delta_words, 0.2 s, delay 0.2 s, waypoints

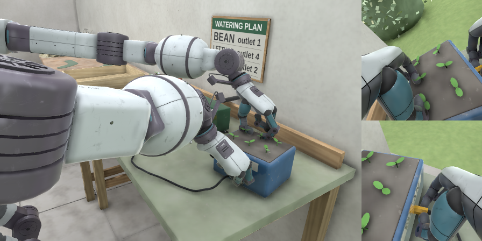R 152 445 630, 18 86 48, 63 27 -73, 2, tips 22 41 132, 27 71 135, 9 56 79. L 239 379 740, 5 100 -4, -74 6 67, 12, tips 21 -36 130, 26 -83 134, 9 -54 82. Base. Camera 1306, 0 40 92, 100 0 0

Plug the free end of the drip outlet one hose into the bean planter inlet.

R away 4 ccw 1 open 3t500498500i500502500m500500500 L up 40 away 10 tipaway 0 open 3t503503502i500500501m500499505 B500500500
